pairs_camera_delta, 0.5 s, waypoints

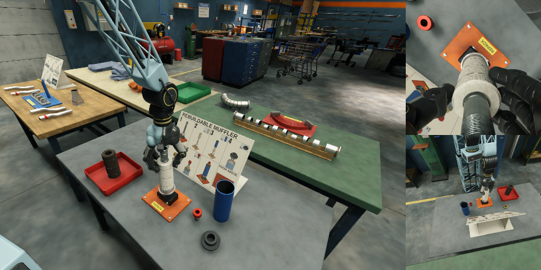R -143 106 721, -5 84 54, -100 -3 -5, 54, tips 0 -36 176, 30 28 177, 0 42 179, -30 27 177. Base. Camera 702, 4 -84 -54

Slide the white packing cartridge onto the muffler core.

position x=+0 y=+1 z=+0 rotation rx=+0.0 ry=-0.1 rz=+0.1 grip=+20 thumb thumb_x=+0 thumb_y=-13 thumb_z=+0 index index_x=+0 index_y=+17 index_z=+0 middle middle_x=+0 middle_y=+11 middle_z=-1 ring ring_x=+0 ring_y=+20 ring_z=+0 | base forward=+0 left=+0 turn_left=+0.0
